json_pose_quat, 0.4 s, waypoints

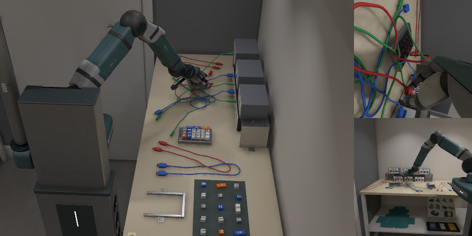R 550 -471 70, 3 -72 -69, 100 2 3, 4, tips 12 32 125, 16 57 126, 7 45 63. Base. Camera -1203 -419 1184, 80 4 -60, 5 -100 0
{"arm": {"position": [0.550, -0.471, 0.070], "rotation": [0.290, 0.649, 0.651, -0.265], "gripper": 0.004, "thumb": [0.012, 0.032, 0.125], "index": [0.016, 0.057, 0.126], "middle": [0.007, 0.045, 0.063]}, "base": [0.000, 0.000, 0.000]}

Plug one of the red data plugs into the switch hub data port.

{"arm": {"position": [0.641, -0.504, 0.056], "rotation": [0.290, 0.651, 0.651, -0.262], "gripper": 0.000, "thumb": [0.018, 0.060, 0.115], "index": [0.021, 0.032, 0.114]}}
